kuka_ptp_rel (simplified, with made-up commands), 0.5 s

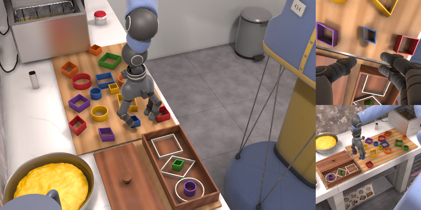R joints 112 22 -123 101 -63 17 -18, 764 -75 92, -4 0 -100, -100 -8 4, 49, tips 0 -37 177, 15 35 178, -15 35 179. Torso joints 642. Base. Camera 1139 752 958, -35 -66 -67, -88 47 0

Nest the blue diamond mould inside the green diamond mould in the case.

PTP_REL {A1 -0.64, A2 3.18, A3 -1.82, A4 0.77, A5 0.72, A6 -1.93, A7 -5.21}
